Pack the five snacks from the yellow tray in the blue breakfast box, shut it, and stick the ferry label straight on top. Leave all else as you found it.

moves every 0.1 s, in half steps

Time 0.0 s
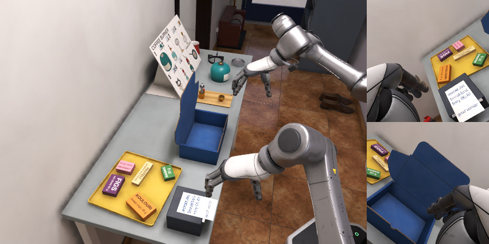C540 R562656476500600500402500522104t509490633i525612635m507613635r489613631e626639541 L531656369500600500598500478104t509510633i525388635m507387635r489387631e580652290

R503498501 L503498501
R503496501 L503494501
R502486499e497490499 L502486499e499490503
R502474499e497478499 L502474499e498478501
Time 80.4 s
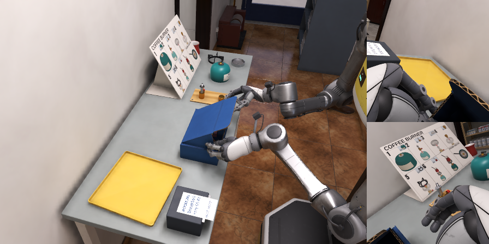C540 R549688504422557474470503595053t513516634i526586635m507586635r489543571e673687524 L525694447436550559567500574001t517458634i527440637m507443635r489453560e620690366

R486464539497466481500t498489500i500511500m500511500e468456607 Lt499486495
R475470526497466481500t498490500i500510500m500510500e455454600 Lt499486495
R469474518497468481500m500506500e445448594 Lt499486495
R464478514499468480500 Lt499486495
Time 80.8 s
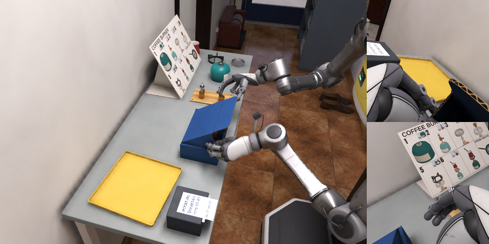C540 R545682510439565455448511585079t511504634i526598635m507598635r489543571e665677545 L525695447436550558567500574001t517458634i527439637m507443635r489453560e620690366

R461482511499468480500 Lt499486495
R457484509499468480500 Lt499486495
R456484507497468481500 Lt499486495
R455484505497466481500 Lt499486495
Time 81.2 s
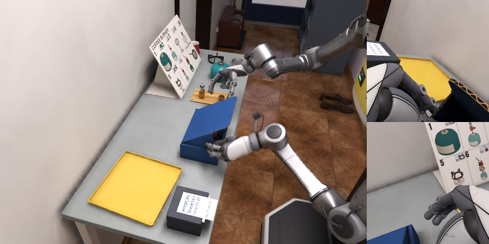C540 R537680511462572442431520570080t511502634i526599635m507599635r489543571e651664560 L525695447436550558567500574001t517458634i527439637m507443635r489453560e620690366

R454486503497466481500 Lt499486495
R455488501499468480500 Lt499486495
R455490496499468480500 Lt499486495
R455494492499468480500 Lt499486495
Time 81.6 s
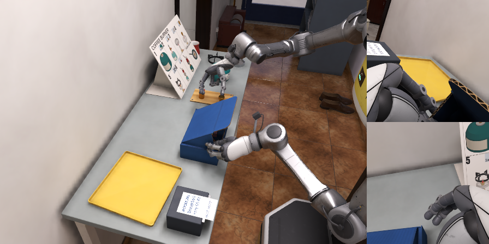C540 R528678511488574434420532551080t511502634i526599635m507599635r489543571e635650567 L525695447436550558567500574001t517458634i527439637m507443635r489453560e620690366

R455500487497468481500 Lt499486495
R456504480497468481500 Lt499486495
R456510471499468480500 Lt499486495
R457514464499470480500 Lt499486495
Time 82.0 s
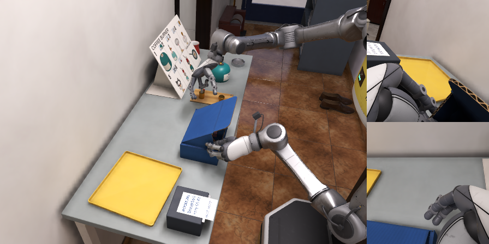C540 R520679507515572433416545529080t511502634i526599635m507599635r489543571e618642565 L525695447436550558567500574001t517458634i527439637m507443635r489453560e620690366

R458520454497470481500 Lt499486495
R460524449498468483500 Lt499486495
R461526446500468482500 Lt499486495
R461528446500468482500 Lt499486495
